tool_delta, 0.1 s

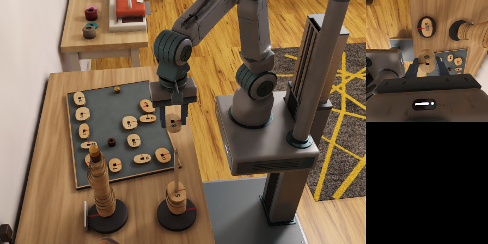R -22 700 771, -1 100 0, -98 -1 -22, 44. Base. Camera 1014, 0 67 74, 100 -1 0

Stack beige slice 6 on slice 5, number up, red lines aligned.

R505500500500500500496 B500500500
